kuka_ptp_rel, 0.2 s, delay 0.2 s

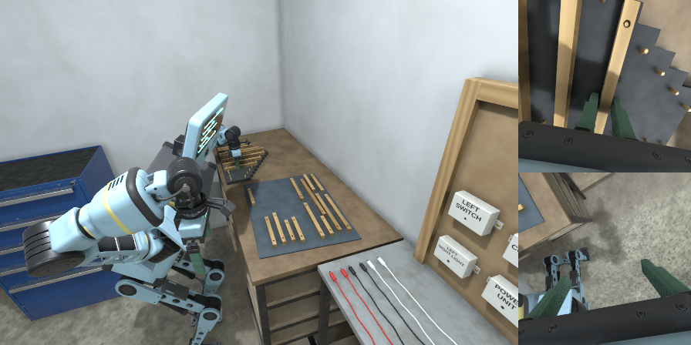R joints 66 138 1 110 144 -105 15, 272 -418 284, 0 0 -100, 0 -100 0, 110. L joints 128 107 -76 133 101 -103 40, 295 469 30, 0 0 -100, 22 -98 0, 21. Torso joints 274. Base. Camera 429 -890 759, -1 87 -50, 100 -4 -8

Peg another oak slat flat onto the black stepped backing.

R: PTP_REL {A1 -0.02, A2 0.02, A3 0.03, A4 -0.08, A5 0.02, A6 -0.05, A7 -0.03}
L: PTP_REL {A1 3.32, A2 -2.22, A3 2.76, A4 -1.52, A5 3.34, A6 -5.17, A7 1.62}
